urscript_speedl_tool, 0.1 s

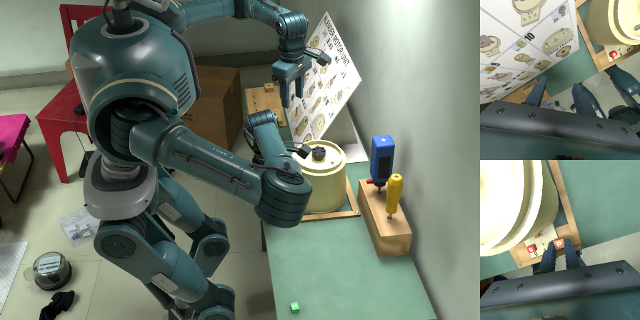R 36 870 930, 16 99 -2, -4 -2 -100, 17. L 88 754 1177, 0 100 0, -66 0 -75, 50. Base. Camera 1734, -4 63 77, 100 7 0

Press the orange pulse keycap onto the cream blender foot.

speedl(in_tool([-0.018, -0.043, 0.030, 0.00, 0.00, -0.24]), a=5) # right
rq_move(255) # right
speedl(in_tool([0.000, 0.000, 0.000, 0.00, 0.00, 0.00]), a=5) # left
rq_move(139) # left
set_base([0.000, 0.000, 0.00])
